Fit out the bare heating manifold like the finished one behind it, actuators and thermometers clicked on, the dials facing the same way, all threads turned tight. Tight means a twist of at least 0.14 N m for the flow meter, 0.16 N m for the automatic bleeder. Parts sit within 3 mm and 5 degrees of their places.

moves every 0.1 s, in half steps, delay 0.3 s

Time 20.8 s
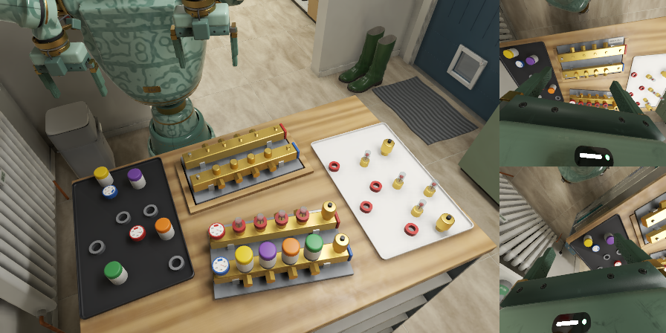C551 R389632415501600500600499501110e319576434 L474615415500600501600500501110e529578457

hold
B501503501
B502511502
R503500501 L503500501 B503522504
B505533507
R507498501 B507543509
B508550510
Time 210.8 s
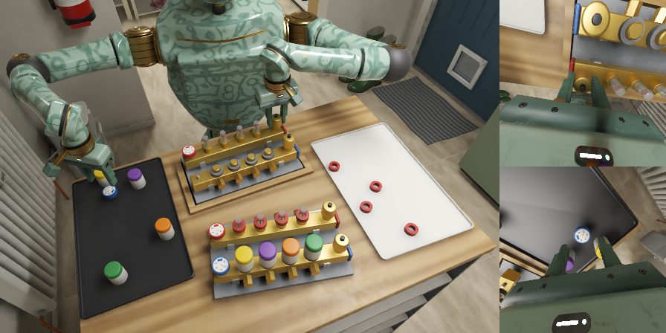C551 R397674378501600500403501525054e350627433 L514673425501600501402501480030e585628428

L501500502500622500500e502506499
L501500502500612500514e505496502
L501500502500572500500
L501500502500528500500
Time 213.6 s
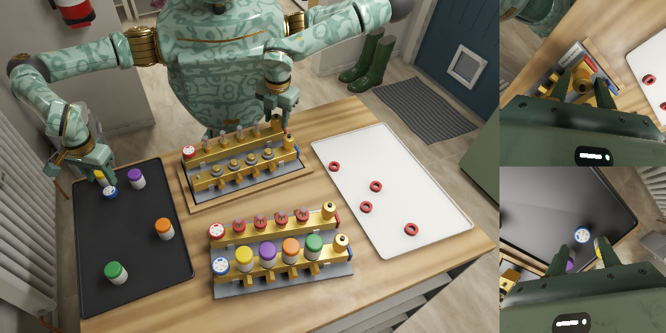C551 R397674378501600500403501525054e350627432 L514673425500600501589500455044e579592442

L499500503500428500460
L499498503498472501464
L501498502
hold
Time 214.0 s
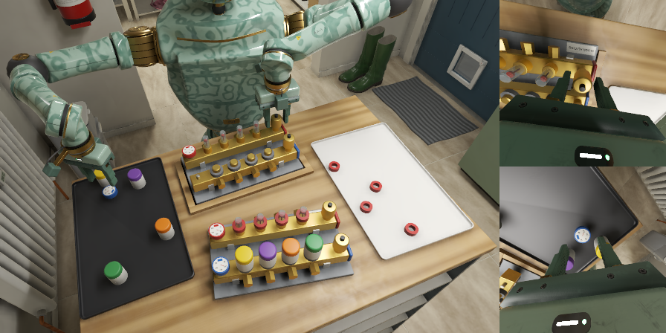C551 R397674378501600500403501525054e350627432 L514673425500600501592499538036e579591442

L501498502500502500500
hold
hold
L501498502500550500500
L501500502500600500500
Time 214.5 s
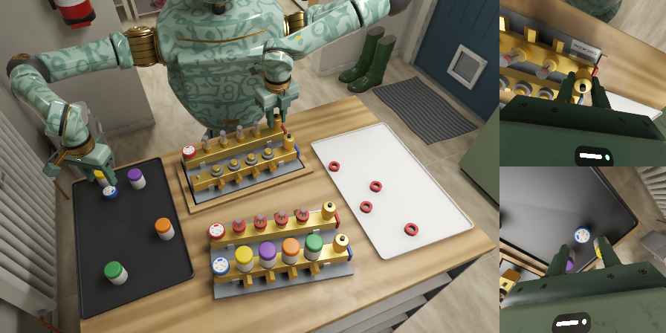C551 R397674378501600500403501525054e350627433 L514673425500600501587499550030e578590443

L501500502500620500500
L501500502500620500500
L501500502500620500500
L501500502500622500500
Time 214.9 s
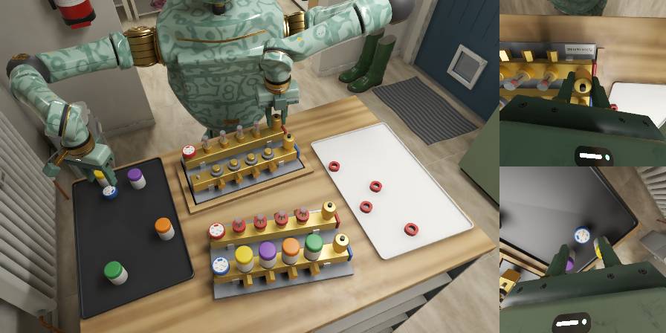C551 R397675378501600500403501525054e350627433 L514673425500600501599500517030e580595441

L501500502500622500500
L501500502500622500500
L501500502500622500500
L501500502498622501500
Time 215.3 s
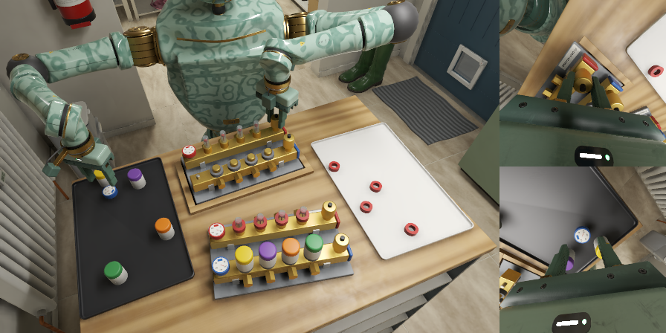C551 R397674378501600500403501525054e350627433 L514673425500600501567500426030e584604436

L501500502498620501500e506552484
L501500502500620500500
L501500502500622500500
L501500502498622501500
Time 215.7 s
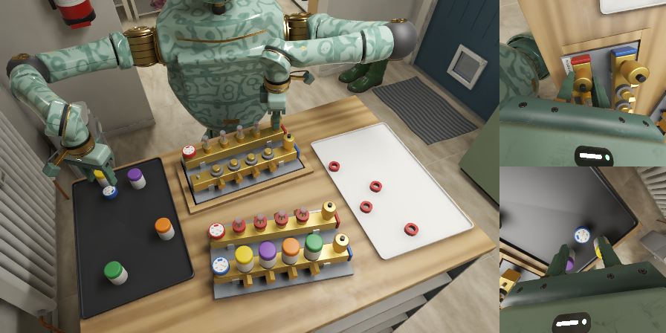C551 R397674378501600500403501525054e350627433 L514673425500600501485501401030e585614433

L503500501498622501500
L503500501500620500500
L503500501500622500500e494552487
L501498502498622501500
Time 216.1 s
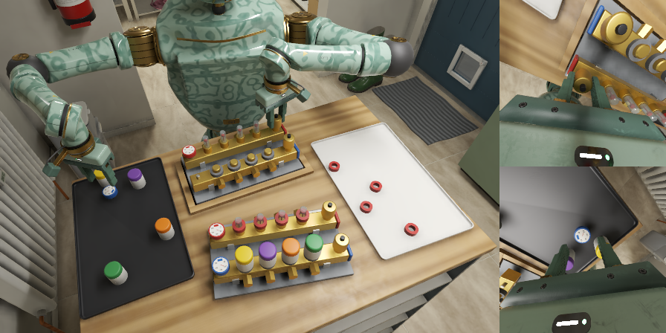C551 R397674378501600500403501525054e350627433 L514673425501600501414501449030e585624430

L500498500498622501500
L500498500500620500500e495524494
L500498500500620500500e499506498
L500498500500612500514e504502500
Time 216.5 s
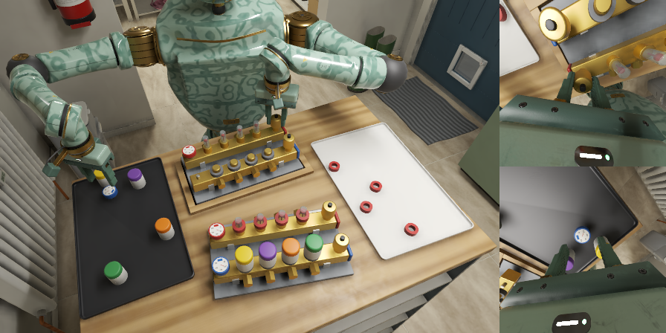C551 R397674378501600500403501525054e350627433 L514673425501600500406501535030e584634427

L500498500500572500500
L501500502500528500500e505498502
L501500502
L501498502500492500500
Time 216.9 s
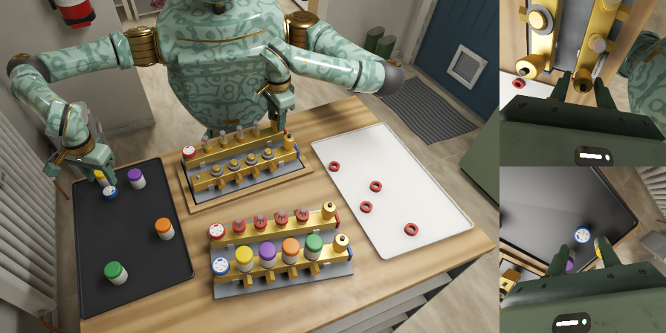C551 R397674378501600500403501525054e350627432 L515673425501600500462500593044e583637426

L499498503500452500500
L499500503500410500500
L501500502500388500500
L500498500500384500500
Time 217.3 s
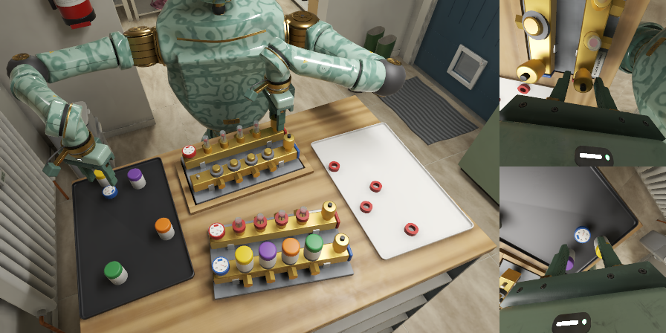C551 R397674378501600500403501525054e350627432 L515673425501600500462500592044e584636426

L500498500501384502500
L498498501500384500500e505462511
L499500503500384500500
L499500503500384500500
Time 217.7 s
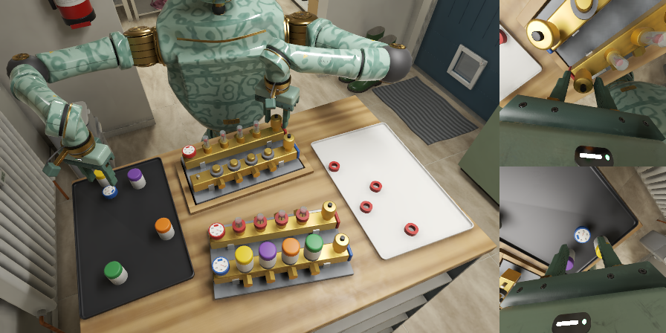C551 R397674378501600500403501525054e350627432 L515673425501600501407501536044e585627429

L500498500500384500500
L500498500500384500500
L500498500500384500500
L501498502500384500500
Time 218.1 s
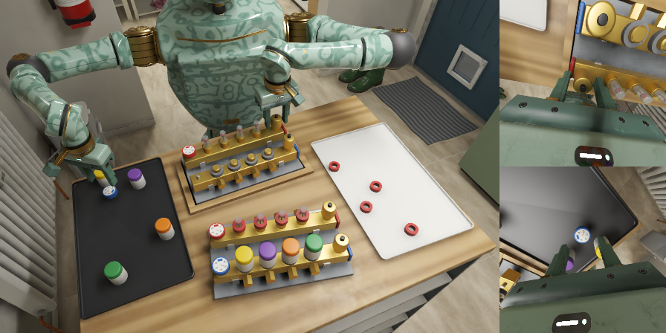C551 R397674378501600500403501525054e350627432 L514673426500600501411501454044e586619431

L501498502500384500500
L501498502500384500500
L498500501500384500500
L500500500500384500500
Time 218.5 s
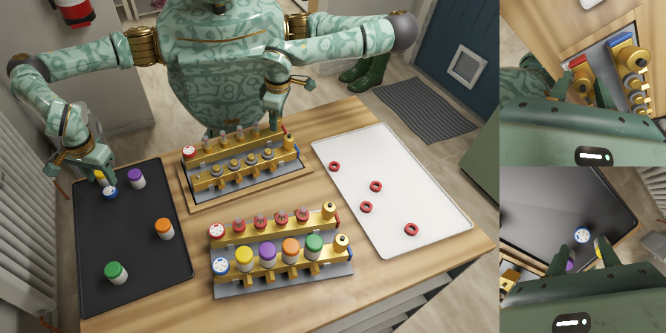C551 R397674378501600500403501525054e350627433 L514673425500600501477501403044e585610434

L500498500500386500500
L501498502501386502500
L501498502501384502500
L501498502500384500500e484466517
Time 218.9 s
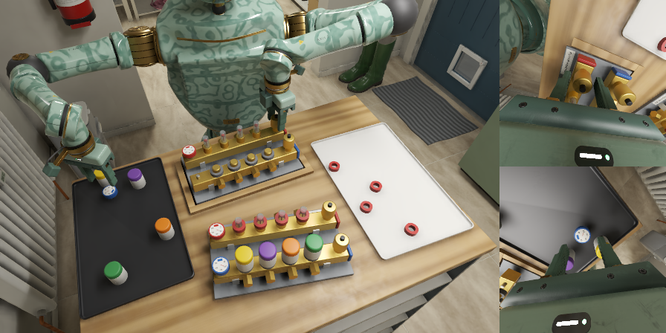C551 R397674378501600500403501525054e350627433 L514673425500600500558500418044e583600438

L500498500500384500500e491482509
L500500500500392500460e495492504
L500500500500430500460
L501500502500474500469
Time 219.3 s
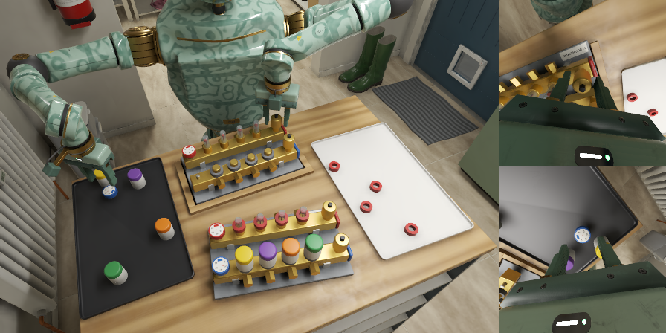C551 R397674378501600500403501525054e350627432 L514673426500600501599500489044e579592442

hold
hold
hold
hold
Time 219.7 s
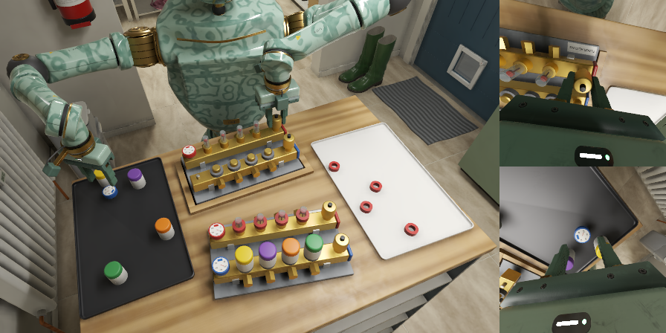C551 R397674378501600500403501525054e350627432 L514673425500600501595500531030e578590443

hold
L501500502500546500500
L501500502500590500500
L501500502500610500500
L501500502500612500500
L501500502500612500500
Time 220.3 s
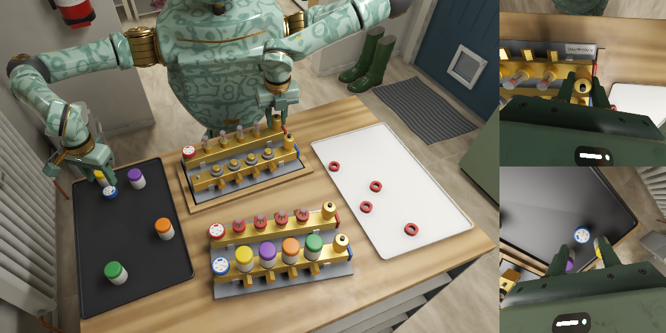C551 R397675378501600500403501525054e350627432 L514673425500600501600500509030e579592442

L501500502500610500500
L501500502500610500500
L501500502500610500500
L501500502500612500500
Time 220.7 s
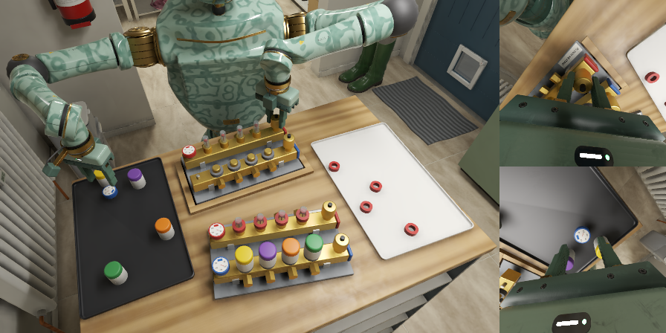C551 R397674378501600500403501525054e350627432 L514673425500600501581500442030e583601438

L501500502498612501500
L501500502498612501500
L501500502498610501500
L501500502498610501500
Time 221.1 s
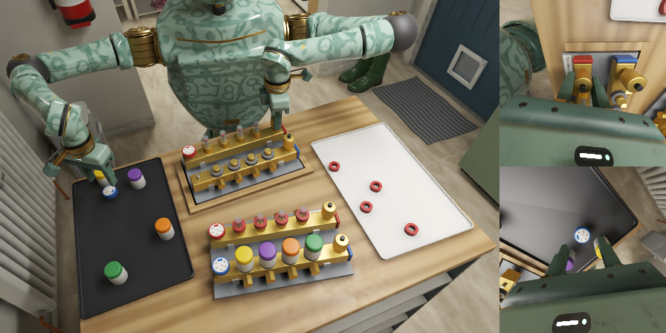C551 R397674378501600500403501525054e350627432 L514673425500600501503501400030e585610434

L503500501498610501500
L503500501498610501500
L503500501498612501500
L503500501498612501500e497548488
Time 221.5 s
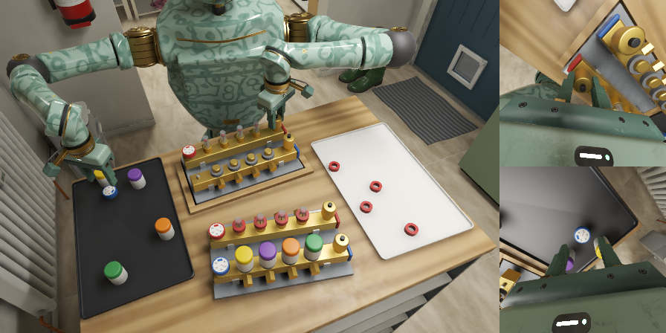C551 R397674378501600500403501525054e350627432 L514673425500600501430501429030e586618431

L502500499498612501500
L500500500498610501500
L500498500498606501500
L500498500500586500500
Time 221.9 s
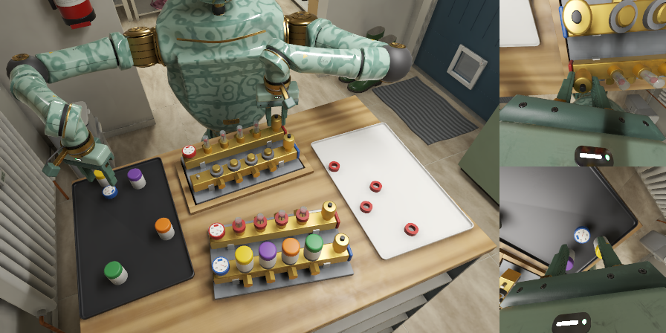C551 R397674378501600500403501525054e350627433 L514673425501600501400501503030e585627429

L500498500500564500500
L500498500499554503500
L500498500499550503500e500512500
L500498500500550500500
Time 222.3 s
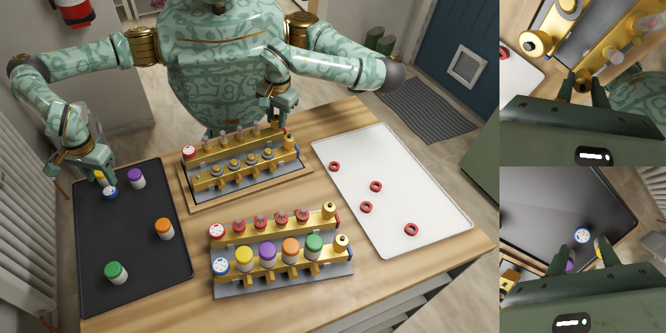C551 R397674378501600500403501525054e350627432 L515674425501600501425501566030e584635427

L500498500500550500500e501496502
L500498500500550500500
L500498500500550500500e500500500
L500498500500550500500e502498499
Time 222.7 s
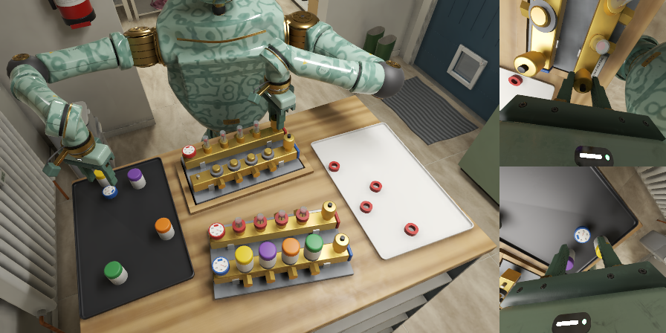C551 R397674378501600500403501525054e350627432 L515674425501600500455500589030e583638426

L500498500500550500500e503494501
L500498500500550500500
L500498500500550500500e500504500
L500498500500538500500
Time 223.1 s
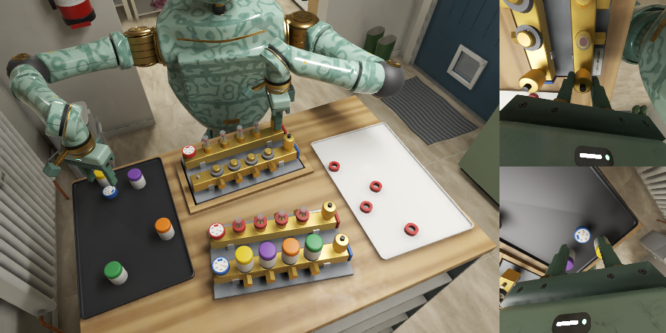C551 R397674378501600500403501525054e350627432 L515674425501600500489500599030e583638426

L500500500500490500500e500500500
hold
hold
hold
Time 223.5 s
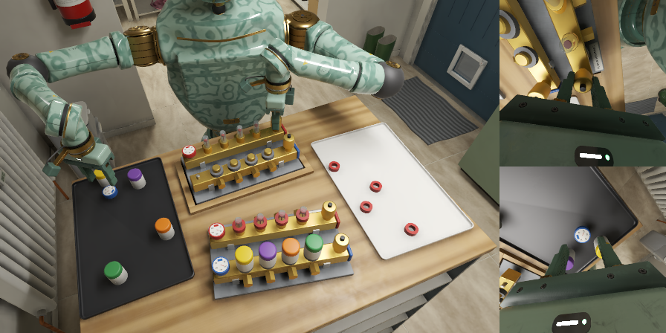C551 R397674378501600500403501525054e350627433 L515674425501600501517499599031e583638426

hold
L500500500500506500500
L500500500500514500500e501490502
L500500500500514500500
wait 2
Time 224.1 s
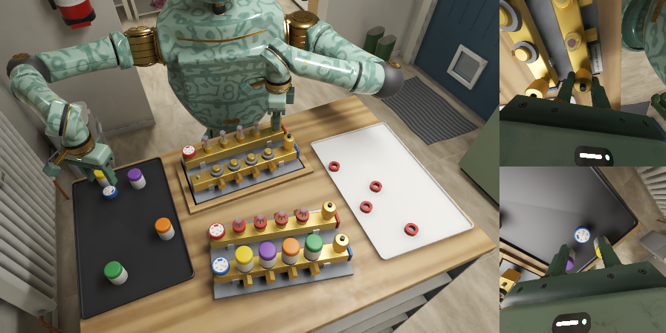C551 R397674378501600500403501525054e350627433 L515674425501600501509499600030e583638426

R500516500 L500498500
R500532500 L500498500500500500511
R500548500
R500552500
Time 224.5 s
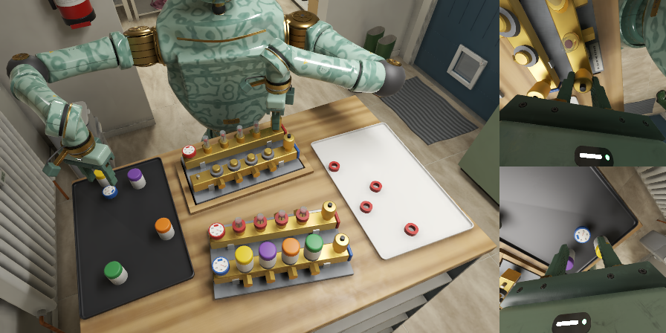C551 R397674378501600500403501525054e350627432 L515674425501600501515499599030e584637427

R501546502 L499498503500500500500
R501532502
R501520502
R501510502
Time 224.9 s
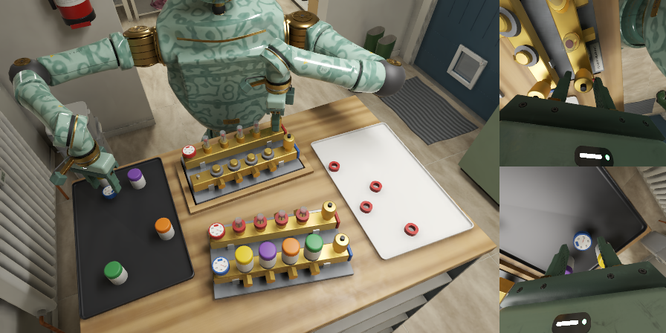C551 R397684378501600500403500526054e350631432 L515673425501600501515499599041e584637427

hold
hold
R500498500500500500460
R500500500500500500460
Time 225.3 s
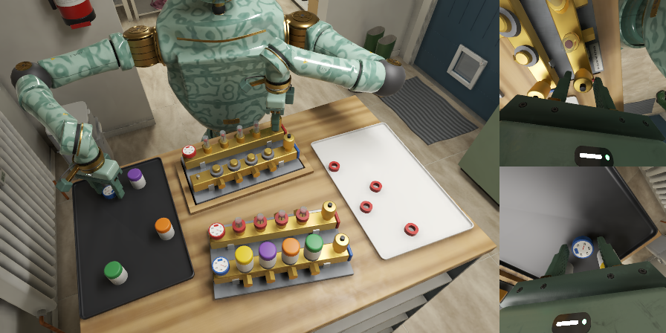C551 R397689378501600500403501526054e350633432 L514673425501600501515499599041e583637426

R500500500500500500460
R501500502500500500490
R501500502500500500490
R501500502500500500490
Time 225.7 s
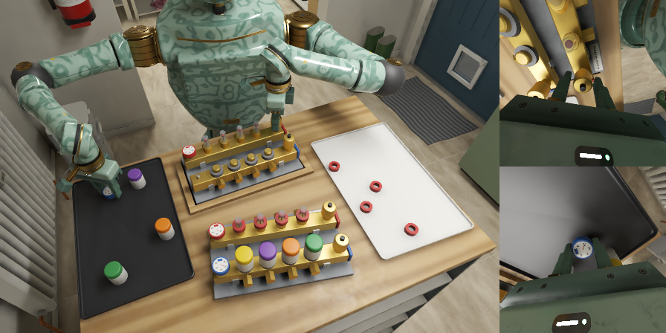C551 R397689378501600500403501526036e350633432 L514673425501600501515499599041e583637426

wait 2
R501482502500492500500 L501480502
R505462502500480500500 L501460502500498500500
R519440502500462500500 L504434500500488500500
R537426503500444500500 L509424496500472500500
R562424504500424500500 L527442483500440500500
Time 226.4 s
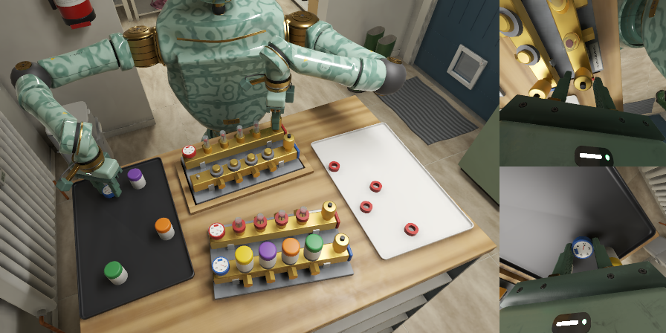C551 R397687378500600500402500522036e350632432 L515671425501600501514499599041e584635427

R584434505500408500500 L546472471500408500500
R596450506500400500500 L555494467500392500500
R597464505502398499500 L552504469500390500500
R596474506501398497500 L545510470500390500500
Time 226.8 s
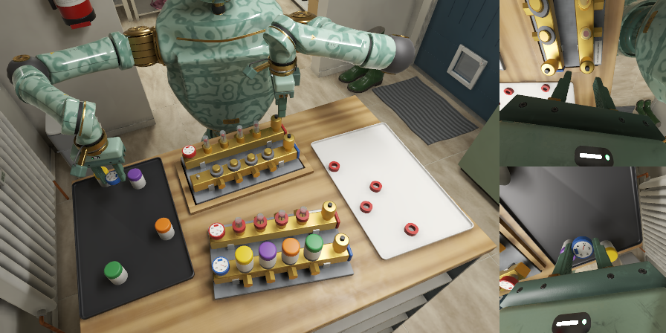C551 R407672379500600500403500476036e353626428 L518658423500600501483500598041e586622430

R597482505501398497500 L542512471500390500505
R604486504499398498500 L539512475500390500500
R607488507499400498500 L538512478500390500500
R605490506499412498500 L538512478499390498500
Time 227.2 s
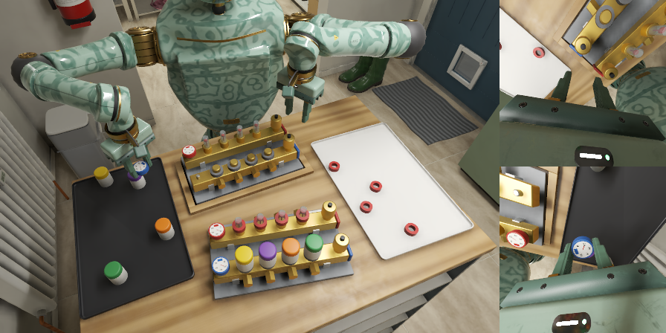C551 R428665379500600500446500416036e365618418 L529659416500600501416499555041e594618440

R596496506500426500500 L535514477501390497500
R577506503500446500500 L537516476500390500500
R555516503499464498500 L539518475500390500500
R528524502 L541518474500390500500
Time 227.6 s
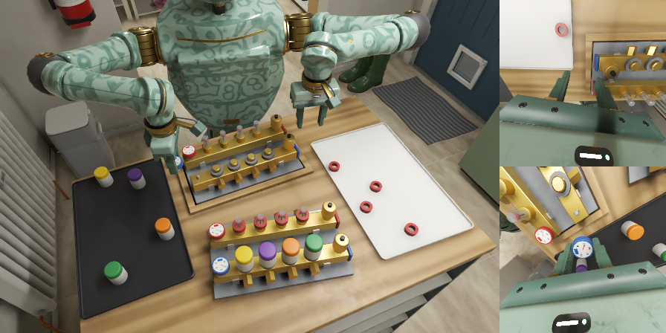C551 R450663380500600500511500401036e381613409 L537662411500600501403500477046e598616446

R508526503499494498500 L540520472499392498500
R498522501 L540522472499396498500
R498514501 L539526475500404500500e505498511
R498508501 L534528479500422500500e504498509
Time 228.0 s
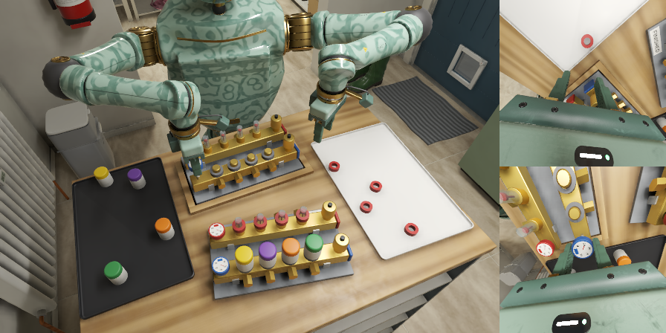C551 R460667381500600500533500406036e392613405 L545667405499600501449501414046e600615451

L525526484499440498500
L515522490499458498500
L508516494500474500500
R501498502 L504510500500486500500
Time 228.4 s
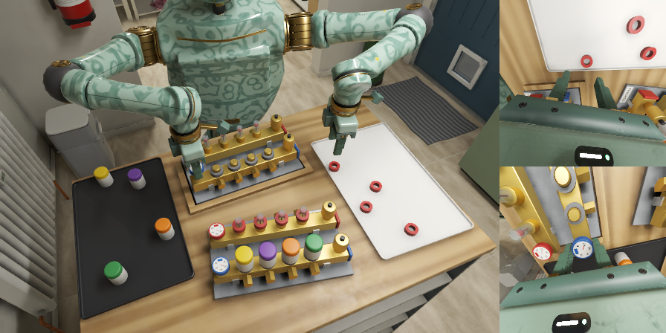C551 R460670381501600500534499406036e391616405 L553672400499600501511501401046e601615453

hold
hold
L498500501
hold
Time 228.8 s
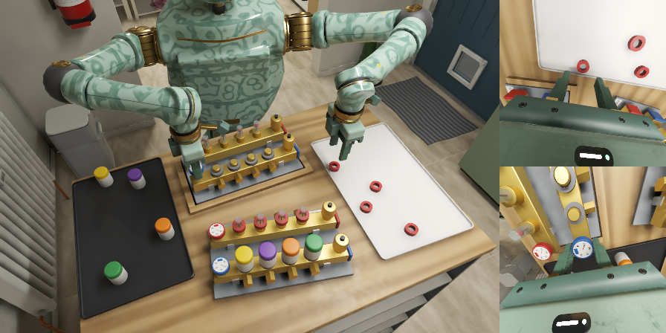C551 R460670381501600500534499406036e391616405 L555676399500600501529501404046e601616453

hold
R499504503500502500500
R497510504
R496512502
R498512501
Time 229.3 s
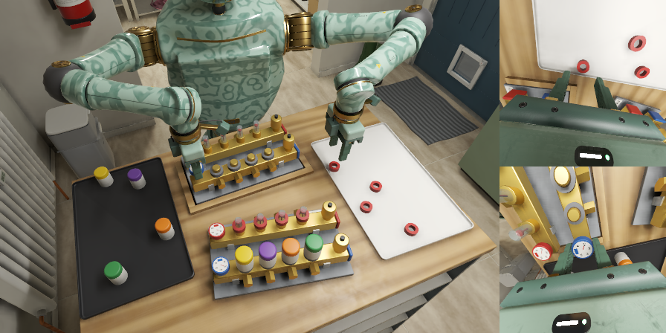C551 R460670381501600500534499406036e391616404 L555676399500600501529501404046e601616453

R501512502
R501514502
R499512503
R499510503
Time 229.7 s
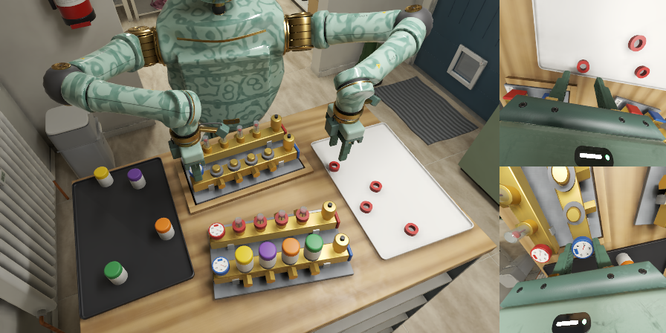C551 R459672381501600500533499406036e391617404 L555676399500600501529501404046e601616453

hold
hold
R499516503
R499524503
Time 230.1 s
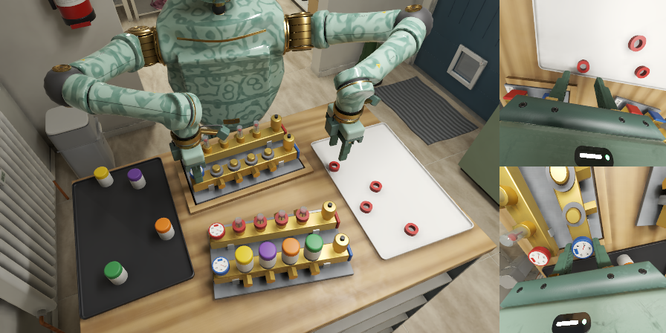C551 R459674381501600499533499405036e391618404 L555676399500600501529501404046e601616453

R499528503
R499528503503500501500
hold
hold
hold
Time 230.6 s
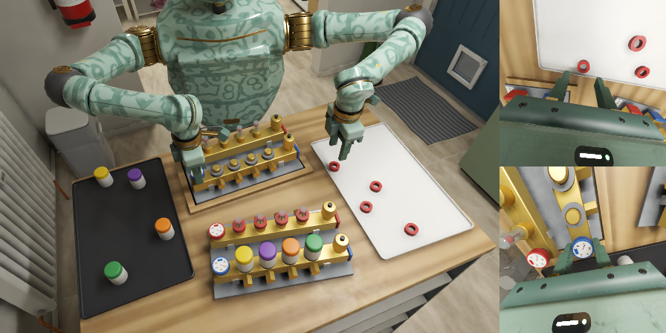C551 R459675381501600499533498405036e391619404 L555676399500600501529501404046e601616453

R499514503
R499506503
R499500503
R499496503
hold
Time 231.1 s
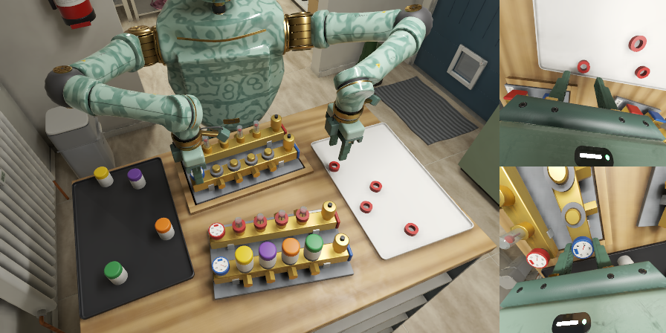C551 R459675381501600499533499405036e391619404 L555676399500600501529501404046e601616453

hold
L501516502
R501498502500500500512 L500538500
L500554500
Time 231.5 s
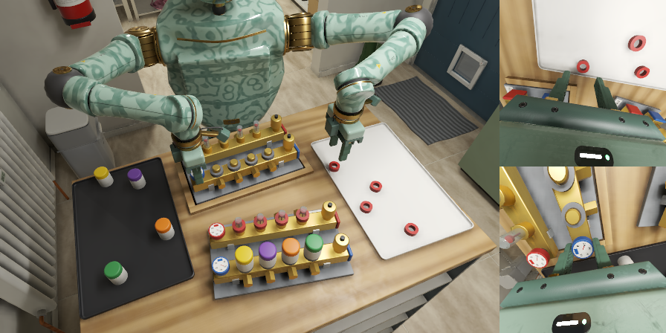C551 R459675381501600499533499405036e391619404 L555676399500600501529501404046e602616453

L498560501
L500552500
L500538500
R498500501 L501522502
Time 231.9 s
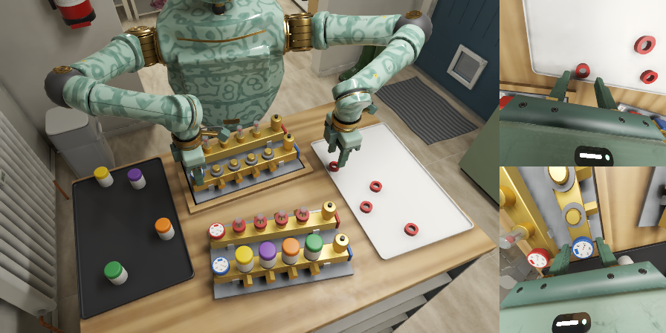C551 R460675381501600499533499405048e391619404 L555683399500600501529501404046e602619452

L499512503
hold
hold
L500500500500500500460
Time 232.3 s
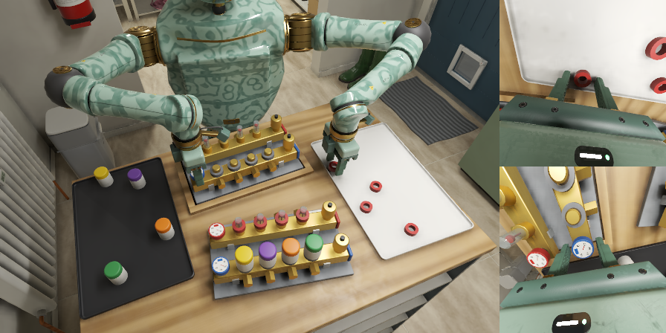C551 R459675381501600499533499405048e391619404 L555692399500600501529501404046e602623450

L500500500500500500460
L500498500500500500460
L500498500498500501490
L499498503498500501490
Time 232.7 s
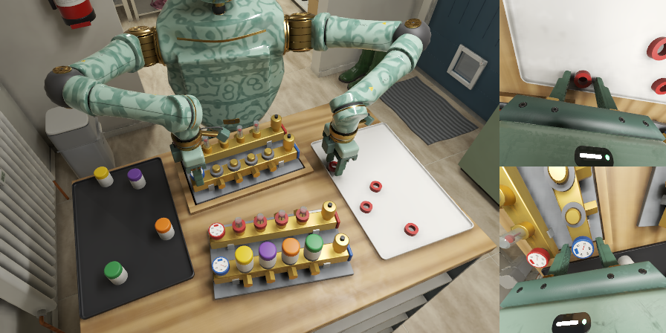C551 R459675381501600499533499405048e391619404 L555692399500600501529501404031e602624450

L499500503500500500490
hold
hold
hold
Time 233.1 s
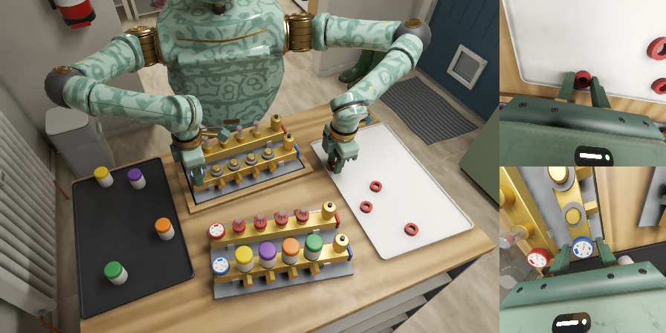C551 R459675381501600499533499405048e391619404 L555692399499600501529501404030e602624451

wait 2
R500482500 L498480501
R499460498500502500500 L496460502500502500500
R490438487500512500500 L488434503500506500500
R476432472501524502500 L475416503500508500500
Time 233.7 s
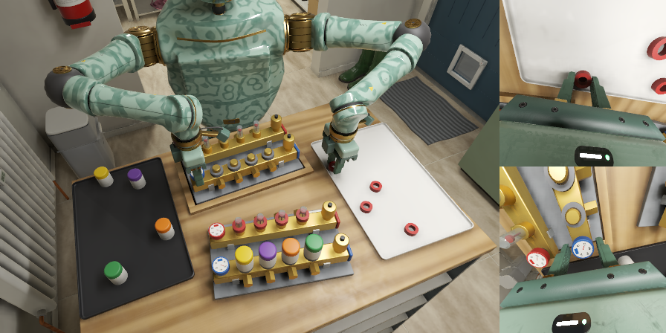C551 R459675381500600500533499405048e391619404 L554692399499600501529501404030e602624451

R455448442502540499500 L452406505500510500500e473442486
R438472416500552500500 L430408507502512499500e461436474
R428494404499562498500 L410422507502514499500e451436466
R429508401498568496506 L398436509500516500500
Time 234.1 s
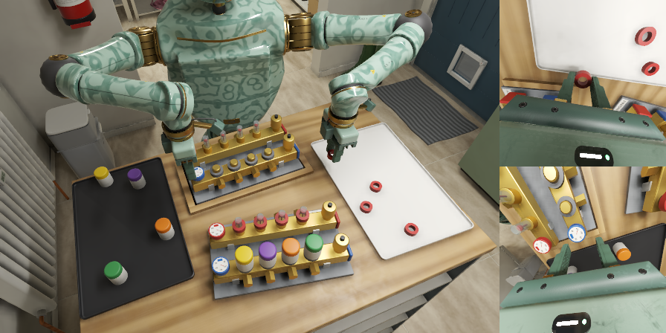C551 R456663377500600500521500402048e390613406 L551677399499600500525500403030e601618451

R430518403497572495500 L388450511500516500500
R431522405496574491500 L383462511501516502500
R431526402492574488500 L379474511501518502500
R433528401488570488500 L379482511499518503500
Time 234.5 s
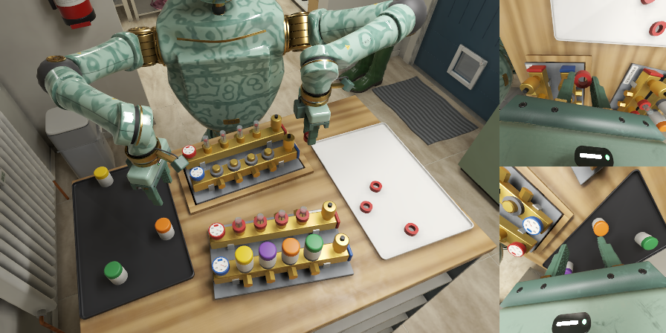C551 R442662356503600500475501403054e388613406 L532661400501600500514500401030e591605444

R437528404485562487500 L377488512499518503500
R440526411483552488500 L377490512501516502500
R450526426484540490500 L376494510500514500500
R463522445486528493500 L376496510499514503500
